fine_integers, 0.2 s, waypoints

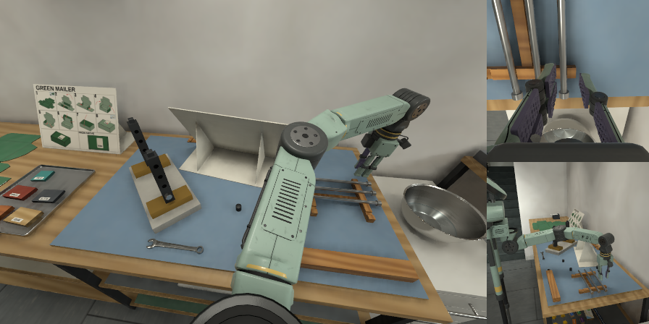R 744 -406 103, 3 7 -100, 99 -11 2, 30. Base. Camera 240 3 560, 75 3 -66, 3 -100 0
74362,-40624,10271,-23160,-20706,-1118,2958,0,0,0

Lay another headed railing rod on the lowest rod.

73887,-41340,8771,-22473,-20970,-1147,2959,4,3,1
